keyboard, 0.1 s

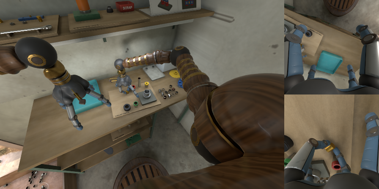R -146 722 634, 6 100 -5, 58 0 81, 21, tips 0 -20 179, 130 0 169, 0 20 180, -134 0 167. L -276 429 281, 4 100 4, 4 4 -100, 195, tips 0 110 179, 110 0 179, 0 -110 179, -110 0 179. Camera 756, 0 77 63, 100 0 0

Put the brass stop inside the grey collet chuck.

R> a2 r1 s5 x15
